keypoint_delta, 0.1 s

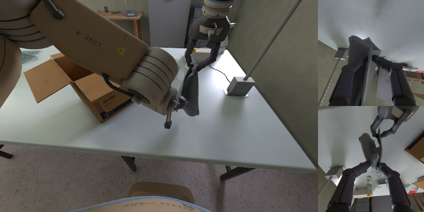R 129 198 356, 1 99 16, -97 -3 24, 0, tips 0 -7 147, 0 10 148. L 81 349 324, 35 73 59, -93 21 29, 0, tips 0 9 145, 0 -8 145. Head 5 48. Camera 1294, 0 75 67, 100 0 0

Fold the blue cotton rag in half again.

R501501497503501498494501499t500516492i500477489 L496497500503503495503503494t500489495i500516493
